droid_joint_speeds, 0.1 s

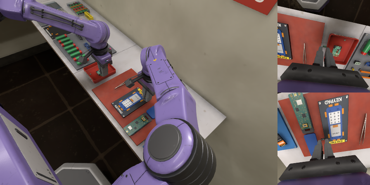R joints 122 9 53 77 105 86 -149, 545 -31 848, -1 -1 -100, 9 100 -1, 11. L joints 132 41 46 104 -38 -85 66, 499 205 847, 1 0 -100, 9 100 0, 11. Torso joints 591. Base. Camera 215 -264 1406, 46 39 -80, 71 -70 6

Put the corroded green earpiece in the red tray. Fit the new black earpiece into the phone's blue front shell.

[-0.22, -0.28, 0.00, -0.41, -0.02, 0.04, -0.07, 0.91, 0.12, 0.31, -0.09, 0.14, -0.08, -0.13, -0.05, 0.91, -0.001, 0.000, 0.000, 0.00]
